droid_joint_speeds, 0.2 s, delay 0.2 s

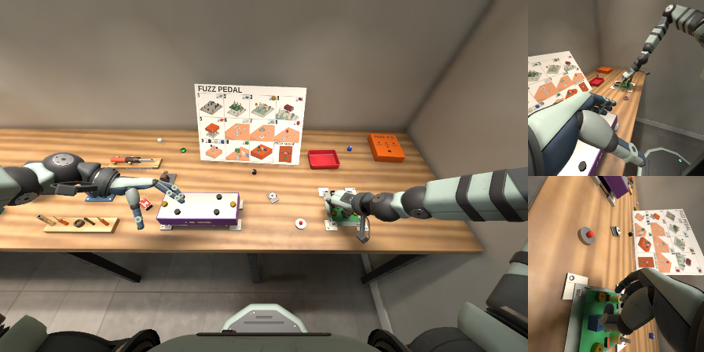R joints 130 44 8 123 -2 18 -90, 459 -247 46, 19 -19 -96, 68 74 -1, 13, tips 15 21 91, 14 58 92, 5 36 63, -8 34 56. L joints 154 43 -19 111 -39 -58 -35, 354 239 225, -56 -51 -66, -67 75 -1, 81, tips 13 10 103, 18 -89 104, 3 -89 105, -11 -90 102. Torso joints 737. Base. Head 0 52. Camera 129 0 644, 62 0 -78, 0 -100 0

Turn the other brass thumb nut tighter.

[-0.31, 0.01, 0.04, -0.14, -0.21, 0.01, -0.20, 0.84, 0.000, 0.000, 0.000, 0.000, 0.000, 0.000, 0.000, 0.000, 0.000, 0.000, 0.000, 0.000, 0.00, 0.00, 0.00, 0.00, 0.00, 0.00, 0.00, 0.00, 0.000, 0.000, 0.000, 0.000, 0.000, 0.000, 0.000, 0.000, 0.000, 0.000, 0.000, 0.000, 0.001, 0.000, 0.000, 0.00, 0.00, 0.00]
